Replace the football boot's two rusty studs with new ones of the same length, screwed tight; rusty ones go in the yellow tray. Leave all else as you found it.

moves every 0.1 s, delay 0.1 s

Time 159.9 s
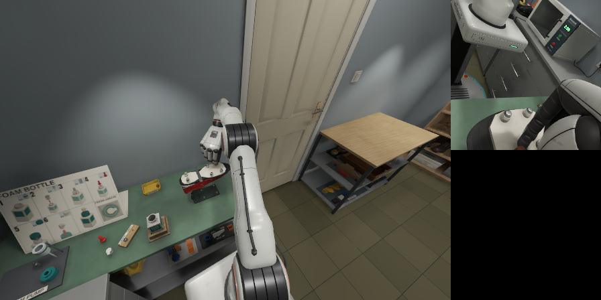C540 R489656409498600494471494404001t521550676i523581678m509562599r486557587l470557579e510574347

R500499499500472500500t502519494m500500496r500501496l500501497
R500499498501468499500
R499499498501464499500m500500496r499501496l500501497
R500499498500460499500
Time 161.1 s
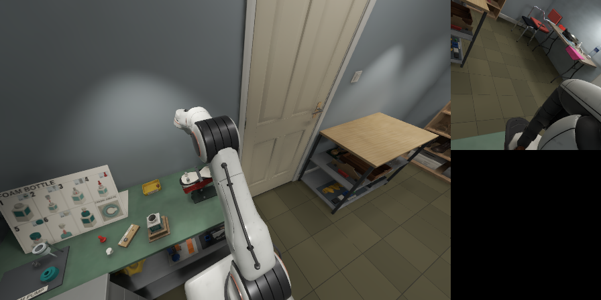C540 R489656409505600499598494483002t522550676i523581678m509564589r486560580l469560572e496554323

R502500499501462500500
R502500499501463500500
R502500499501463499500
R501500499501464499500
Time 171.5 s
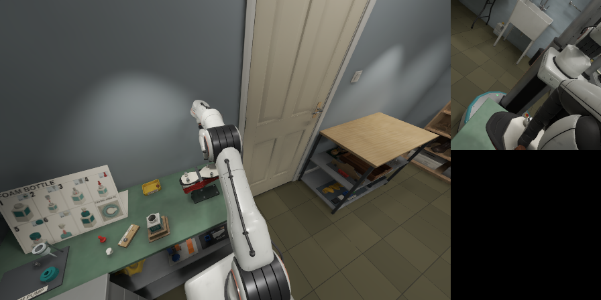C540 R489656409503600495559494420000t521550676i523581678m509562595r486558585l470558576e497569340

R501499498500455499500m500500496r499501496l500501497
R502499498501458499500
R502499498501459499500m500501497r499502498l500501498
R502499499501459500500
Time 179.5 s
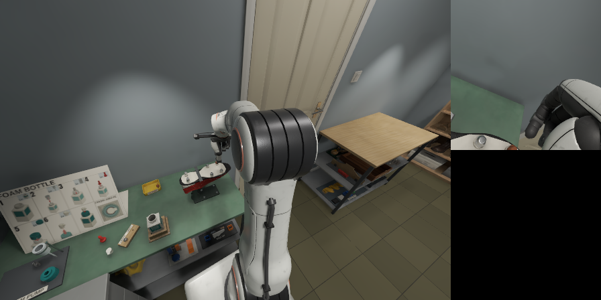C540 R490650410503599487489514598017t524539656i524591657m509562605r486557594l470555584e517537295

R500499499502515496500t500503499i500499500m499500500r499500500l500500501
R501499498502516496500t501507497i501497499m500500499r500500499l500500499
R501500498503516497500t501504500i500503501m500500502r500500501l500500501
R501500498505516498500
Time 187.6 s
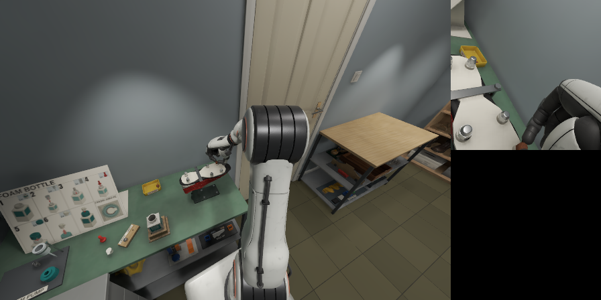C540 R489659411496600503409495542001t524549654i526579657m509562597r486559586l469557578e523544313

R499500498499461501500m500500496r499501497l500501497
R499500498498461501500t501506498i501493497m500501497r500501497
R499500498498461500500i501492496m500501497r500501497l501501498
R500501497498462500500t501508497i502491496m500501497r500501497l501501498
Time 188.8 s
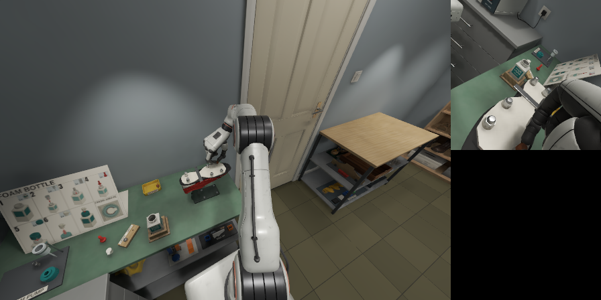C540 R488658410495600497419494442001t524549655i527578658m509564590r486561580l469559573e519562337

R500490500
R500490499
R500493499
hold
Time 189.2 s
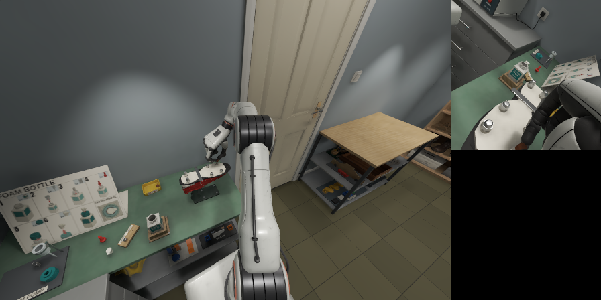C540 R488654410495600497418494442001t524549655i527578658m509564590r486561580l469559573e519561337

R500499499
hold
hold
hold
R490496500504500502500
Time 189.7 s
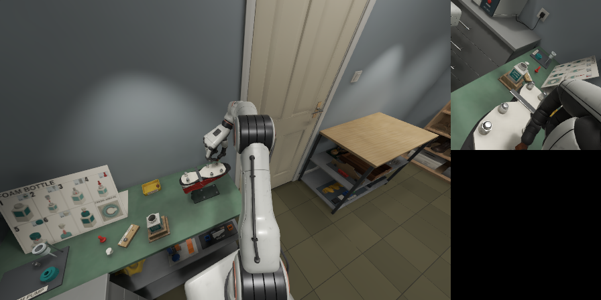C540 R488654410495600497418494442001t524549655i527578658m509564590r486561580l469559573e519561337

R479493502509499504500
R467495502514498506500
R458501503517498508500
R450509501515499508500
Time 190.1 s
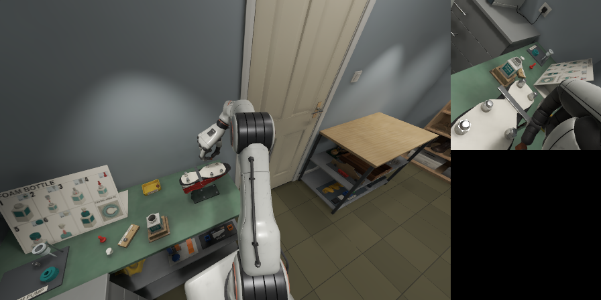C540 R474653413487598514420498440001t524549655i527578658m509564589r486561580l469559573e516555331

R445514499512499506500
R444518496509499504500
R444519494
R444520492502500501500
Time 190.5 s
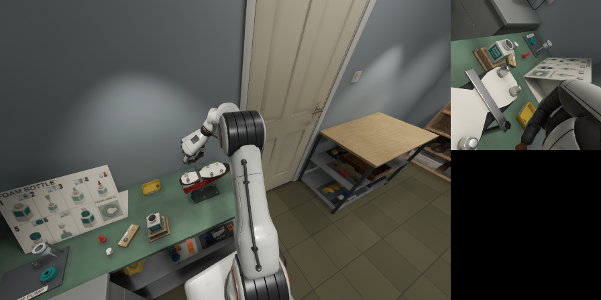C540 R451660412482595525421501439001t524549655i527578658m509564589r486561580l469559573e508555329

R443522491501500500500
R444523490500500499500
R445524490498499499500
R445524490497499499500
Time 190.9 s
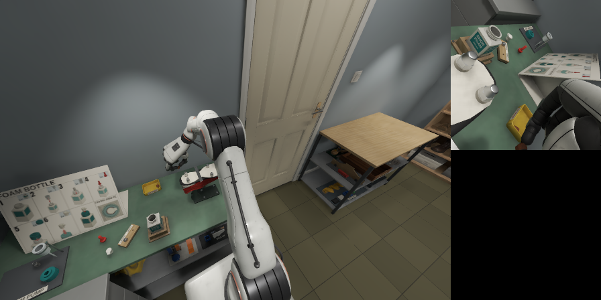C540 R426670409485596524421502439001t524549655i527578658m509564589r486561580l469559573e497562332

R445524490497500499500
R445525489497500498500
R446525490497500498500
R450524490497500499500
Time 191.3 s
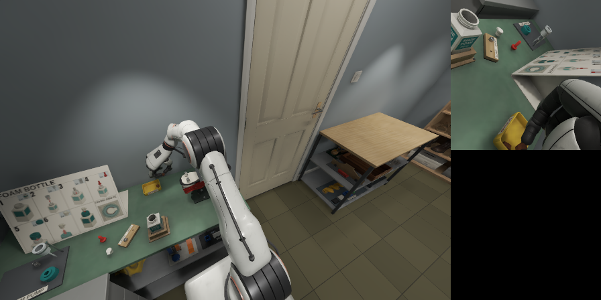C540 R403681404489598518421502439001t524549655i527578658m509564589r486561580l469559573e483575337

R456522492498500499500t502508497i501491495
R468519494499500500500
R478515495
R490508498500500501500
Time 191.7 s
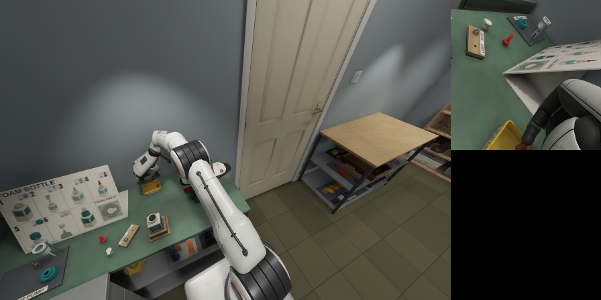C540 R388690401491599515421502438002t525548655i526578657m509564589r486561580l469559573e474587339

hold
hold
R502499499
R501500499
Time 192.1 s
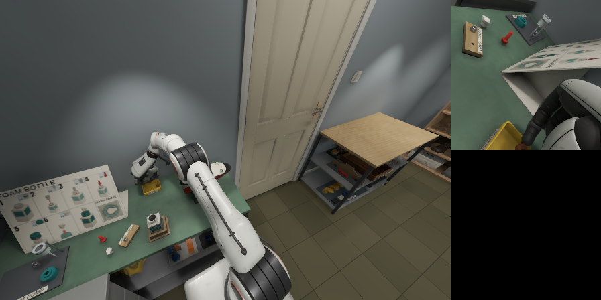C540 R387690401491598515421502438002t525548655i526578657m509564589r486561580l469559573e474588339

R499507501
R498516502500499501500
R499522501
R499522501500499500500
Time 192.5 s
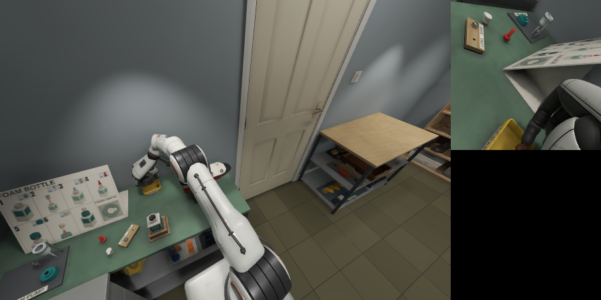C540 R386697402490598514422501438002t525548655i526578657m509564589r486561580l469559573e473593341

R500517500
R501513499t501506497i501494497
R501506499t500502499i500498499
Rt500499500i500501500
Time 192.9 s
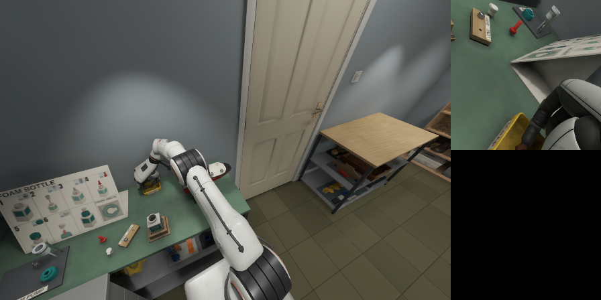C540 R386703402491599514422502437002t525548655i526578657m509564589r486561580l469559573e472597342

R501498500t500498500
Rt500497500i500503500
Rt500495500i499508500m500498504r500499502l501498503
Rt500498499m500498510r500495505l501497504
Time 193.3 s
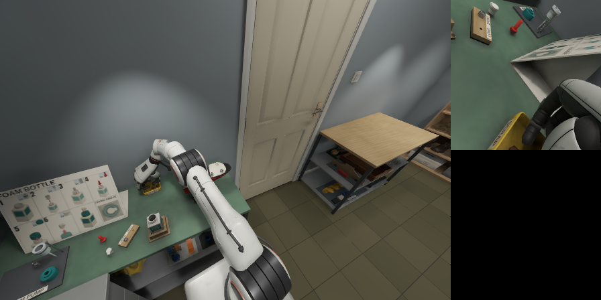C540 R386703402490598514422502437006t525545655i526582657m509563590r486560580l469558573e472597342

Rt500501499i499505499m500498510r500497508l501498507
Rm499500509r500499505
Rt500502500m500500503r500500503l501500503
Rm500500503r500500503l500500502
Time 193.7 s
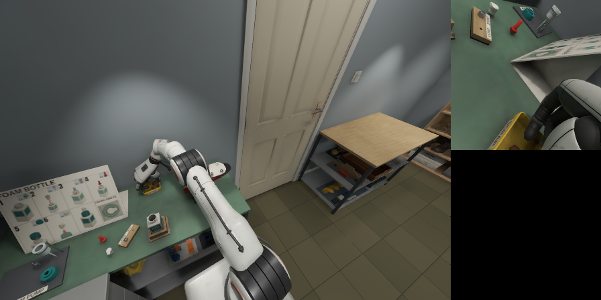C540 R386703402490598514422502437007t525546654i525587656m509561602r486557588l469556580e472597342

Rm500501503l500500502
Rr500500503l500500502
Rm500501502r500500503l501500502
Rr500500503l501500502
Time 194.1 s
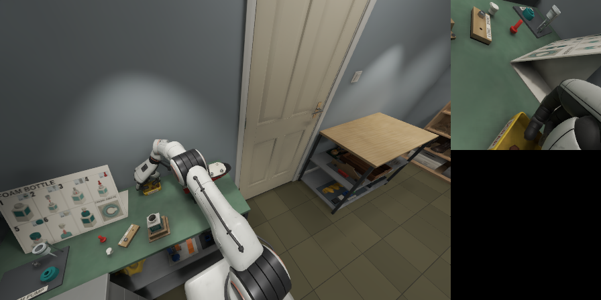C540 R386703402490598514422502437007t525546655i525587656m509562605r486557592l469556583e472597342

hold
Rl500499501
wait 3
R501487495501498501500
R501477488502497502500
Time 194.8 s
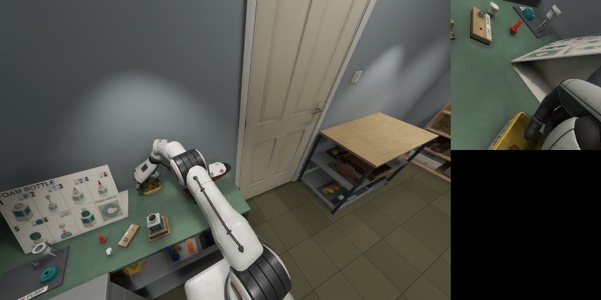C540 R386701401490598515423502436007t525546655i525587656m509562605r486557594l469555584e472595341

R500474472503493505500
R499483455505489507500
R498493445506486508500
R498500441506485507500t500497500i500502500
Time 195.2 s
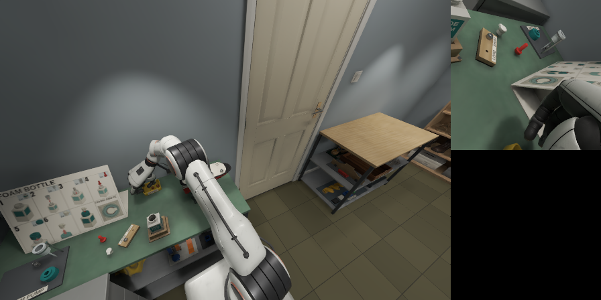C540 R384694385478595520433500426007t525546655i525587656m509562605r486557594l469555584e474577332

R498503440504485504500
R498503440502485500500i500502500
R497502441499486496500t500498500i500502500
R497500441496486492500
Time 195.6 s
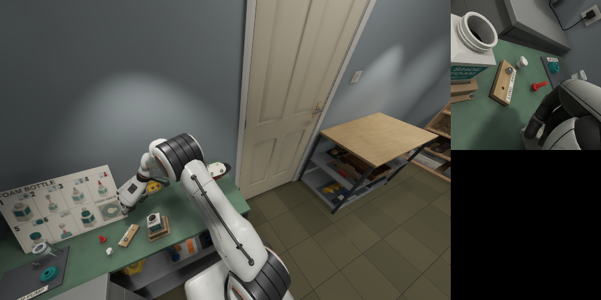C540 R383695359472594519450503413012t524543655i525590656m509562605r486557594l469555584e472568322

R496498443493486489500
R496498446491487487500
R496498453490489486500
R497497461490490487500
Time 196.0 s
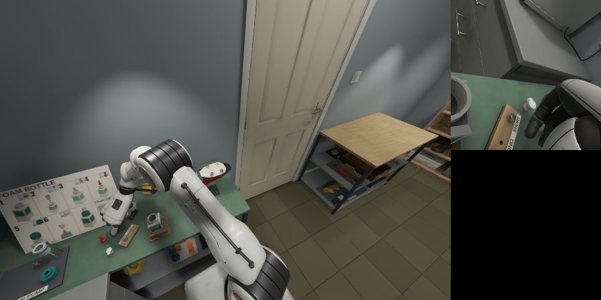C540 R382695336486599505468500405013t524542655i525591657m509562605r486557594l469555584e464571316

R498497470492492489500
R499498478493495491500
R500499488
hold
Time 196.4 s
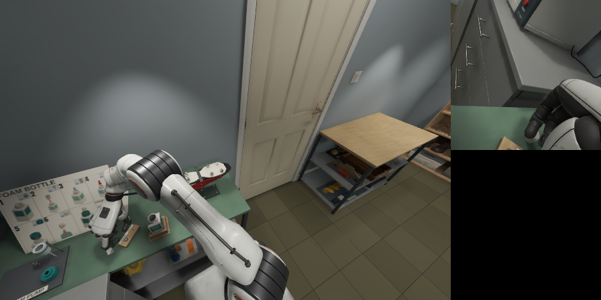C540 R381694325498600496476495403013t524542655i525591657m509562605r486557594l469555584e459576315

R501499500499500500500
hold
hold
R503506500
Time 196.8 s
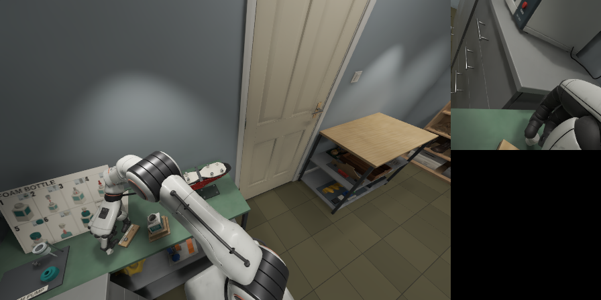C540 R381694325498600495476495403013t524542655i525591657m509562605r486557594l469555584e459577315

R504514501
R504519501
R502518500
R502514499
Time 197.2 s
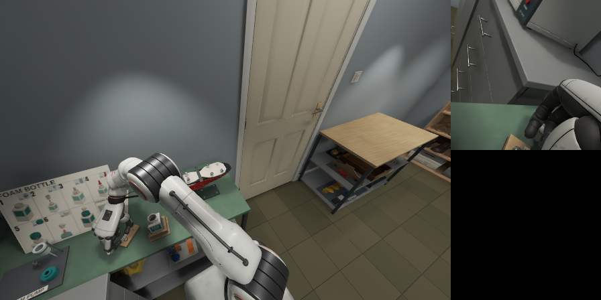C540 R382702325499600494476494403013t524542655i525591657m509562605r486557594l469555584e457580316

R501510499
R501505499
hold
hold
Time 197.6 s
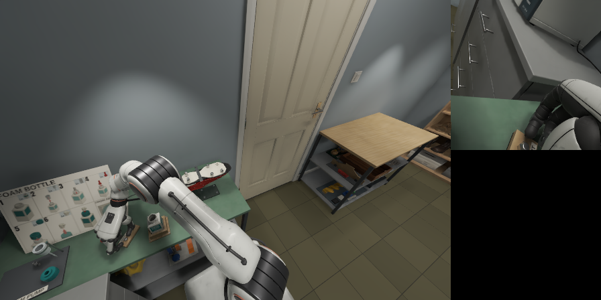C540 R382705325499600495476494403013t524542655i525591657m509562605r486557594l469555584e456582317

Rt500504500i500497500
Rt500506500i500495500
R501498500i500495500
Rt500503500i501495500
Rt500502500i501495500
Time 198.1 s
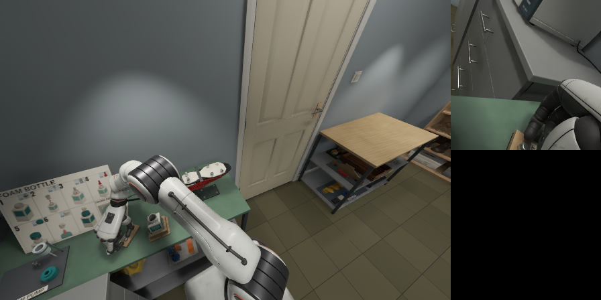C540 R382705325498600495476494403005t525548655i525586657m509562605r486557594l469555584e456582317

Rt500502500i501495500
Rt500503500i500495500
Rt500504500i500495500
Rt500500499i500499499
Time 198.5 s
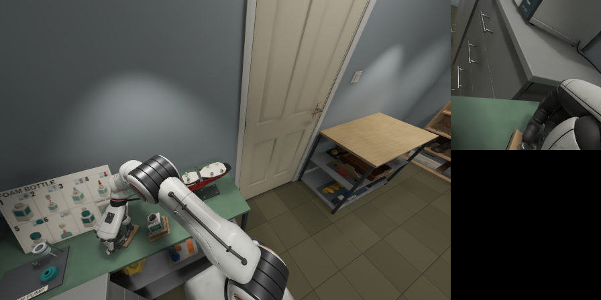C540 R382705325498600495476494403000t524550655i526581657m509562605r486557594l469555584e456582317

Rt501503498i501497498m500500498r500500498l501501498
Ri501497497m500500495r500500496l501501497
Rt500505498i500496498r500500496l501501496
Ri500495498m500500495r500500496l500500496
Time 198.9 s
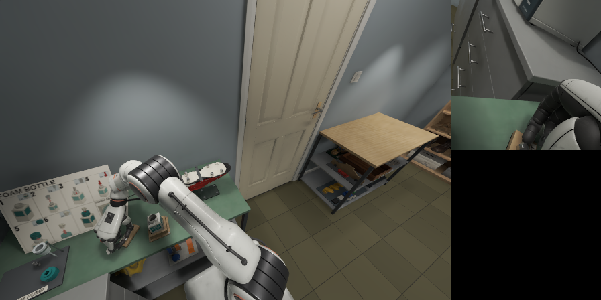C540 R382705325498600495476494403000t525550655i526580656m509562602r486557591l470556582e456582317

Ri501494498m500500496r500500496l500501497
Rt501506497m500500496r500501496l500501497
Rt501507497i501493497m500500496r500501496l501501497
Rt501508497m500500496r500501496l500501497
